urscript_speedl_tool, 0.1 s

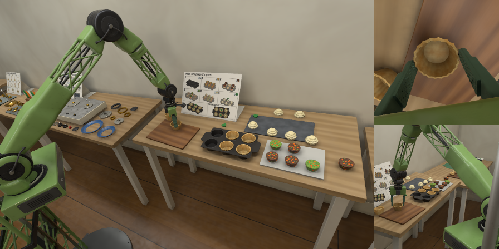R -218 768 1111, 0 100 0, 11 0 -99, 73. Base. Camera 822, -11 58 81, 98 18 0

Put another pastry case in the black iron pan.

speedl(in_tool([0.024, 0.032, -0.090, 0.00, 0.00, 0.00]), a=5)
rq_move(95)
set_base([0.000, 0.000, 0.00])
